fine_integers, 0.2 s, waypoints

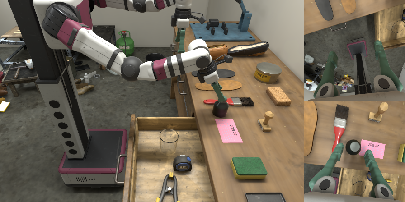R 670 -268 251, 52 -3 -85, -5 -100 0, 58. L 523 -62 363, 0 0 -100, 0 -100 0, 100. Camera 392 -936 756, 1 77 -63, 100 -1 0
66963,-26762,25066,30066,-761,8522,5840,52301,-6213,36253,-31414,2,-9,10000

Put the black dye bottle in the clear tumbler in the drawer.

68079,-26776,23234,30032,-762,8650,5040,52345,-6187,36210,-31416,-2,6,10000
